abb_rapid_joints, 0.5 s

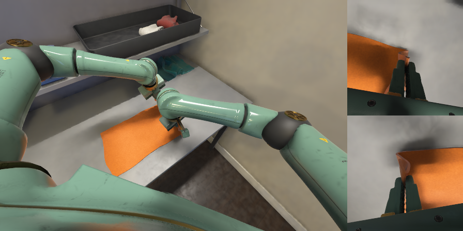R joints 75 -5 -92 86 88 -110 71, 427 96 84, 28 -3 -96, -80 55 -25, 5. L joints 93 45 -108 100 84 -74 -39, 546 243 97, 33 4 -94, 79 -56 25, 5. Torso joints 338. Base. Head 17 54. Camera 136 22 565, 56 17 -81, 30 -96 0
T_ROB_R: MoveAbsJ [75.2,-5.0,-92.2,86.0,87.9,-110.5,71.1], vmax, fine, tool0;
T_ROB_R: g_MoveTo 4.7;
T_ROB_L: MoveAbsJ [92.9,45.0,-107.6,99.6,84.4,-74.0,-38.7], vmax, fine, tool0;
T_ROB_L: g_MoveTo 4.6;
Set_torso [338.5];
Set_base [0.0,0.0,0.0];
Set_head [17.2,54.3];

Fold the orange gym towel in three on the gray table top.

T_ROB_R: MoveAbsJ [75.6,-13.4,-99.0,83.1,87.9,-117.3,82.3], vmax, fine, tool0;
T_ROB_R: g_MoveTo 0.0;
T_ROB_L: MoveAbsJ [87.9,57.2,-106.5,109.8,70.7,-62.6,-39.6], vmax, fine, tool0;
T_ROB_L: g_MoveTo 0.0;
Set_base [0.0,0.1,0.0];
